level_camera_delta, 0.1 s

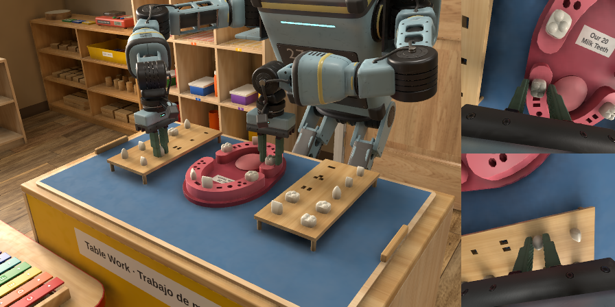R -211 525 1134, 0 100 0, -61 0 -79, 18. L 78 523 1057, -1 100 -1, -86 0 51, 32. Base. Camera 586, -2 43 90, 100 5 0

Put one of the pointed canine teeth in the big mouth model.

R500481500500500500492 L500480500500500500500
